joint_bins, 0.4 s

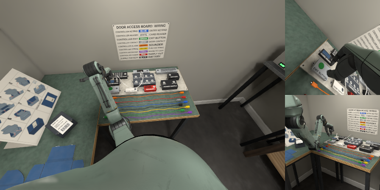R joints -43 34 100 -21 -101 7, 586 390 974, 6 -18 -98, 92 39 -1, 11, tips 20 35 149, 21 78 150, 8 52 89, -14 48 80. Torso joints 596. Base. Head 14 53. Camera 102 18 1568, 58 14 -80, 23 -97 0

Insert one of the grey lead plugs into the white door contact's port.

145 98 174 181 123 159 26 128 128 128 128 128 128 128 128 128 128 128 128 128 128 128 128 128 128
